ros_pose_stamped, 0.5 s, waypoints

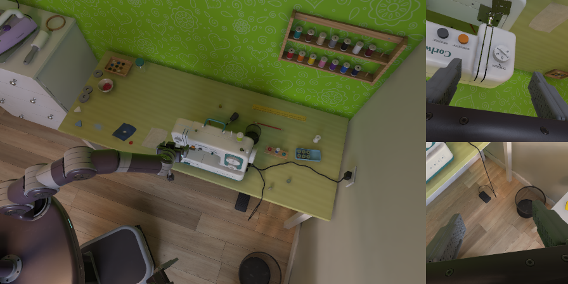R 461 -273 339, 70 10 -71, 14 -99 0, 94. L 633 203 305, 36 54 -76, -83 56 0, 94. Base. Camera 574 -309 1464, 17 36 -92, 90 -43 -1
right_pose: {position: {x: 0.4612, y: -0.2735, z: 0.3385}, orientation: {x: -0.922, y: -0.065, z: -0.380, w: 0.029}}
right_gripper: {position: 0.0940}
left_pose: {position: {x: 0.6332, y: 0.2030, z: 0.3052}, orientation: {x: -0.440, y: 0.830, z: 0.163, w: 0.303}}
left_gripper: {position: 0.0940}
base: {forward: 0.0000, left: 0.0000, turn_left: 0.000}

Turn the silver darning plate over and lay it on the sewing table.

right_pose: {position: {x: 0.4608, y: -0.2729, z: 0.2168}, orientation: {x: -0.922, y: -0.065, z: -0.380, w: 0.029}}
left_pose: {position: {x: 0.6322, y: 0.2034, z: 0.1838}, orientation: {x: -0.440, y: 0.830, z: 0.162, w: 0.303}}
